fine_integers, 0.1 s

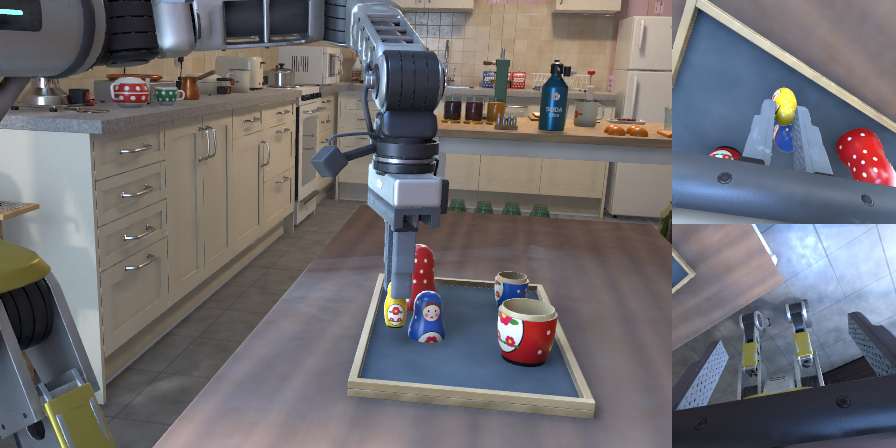R 387 -113 1148, 0 0 -100, 0 -100 0, 110. L 428 232 875, 0 0 -100, -64 77 0, 17. Base. Camera 714 -420 1104, -47 85 -23, 87 49 3
38677,-11331,114839,-31412,-5,8,11000,42777,23229,87494,-10731,29516,-7,1678,0,0,0

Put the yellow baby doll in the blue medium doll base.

38669,-11337,114842,-31412,-4,6,11000,42991,23681,91894,-9694,29873,-7,28,-6,2,0
